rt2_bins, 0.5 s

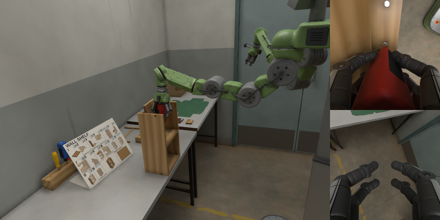R 578 -546 523, 41 -29 -87, 2 -95 33, 21, tips 19 -19 147, 18 19 147, -18 19 147, -18 -18 147. L 660 373 360, 1 11 -99, -92 -39 -5, 22, tips 20 17 144, 18 -20 146, -18 -16 144, -18 15 144. Base. Camera -243 1197 862, 68 -64 -35, -71 -70 -8

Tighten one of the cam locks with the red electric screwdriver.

0 128 128 128 128 128 128 212 128 128 128 128 128 128 128 128 128 128 128 128 126 133 128 128 128 128 241 128 128 128 128 128 128 128 128 128 128 128 128 128 128 128
